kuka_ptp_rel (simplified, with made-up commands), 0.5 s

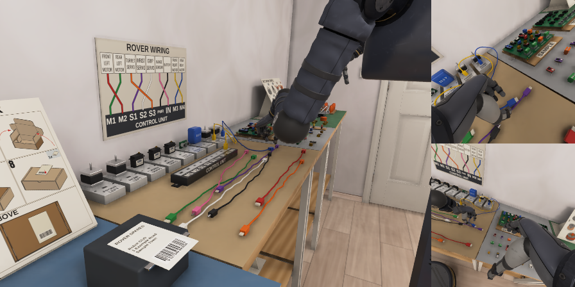R joints 87 82 -91 117 99 -46 13, 466 -276 289, -13 32 -94, 92 39 0, 96, tips 15 -12 123, 21 106 124, 4 106 125, -13 107 122, -28 104 102. L joints 22 7 -44 90 -2 -67 60, 539 -16 49, 3 -27 -96, -99 -12 0, 16, tips 14 -25 124, 15 -69 125, 6 -43 74, -10 -40 66, -21 -39 60. Torso joints 813. Base. Camera -299 825 335, 80 -54 -25, -55 -83 2

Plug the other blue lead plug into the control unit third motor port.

R: PTP_REL {A1 -0.14, A2 0.01, A3 -0.08, A4 -0.20, A5 0.17, A6 0.16, A7 -0.33}
L: PTP_REL {A1 -5.70, A2 3.96, A3 2.53, A4 -4.11, A5 3.96, A6 23.57, A7 11.60}
L: GRIP(16.4)
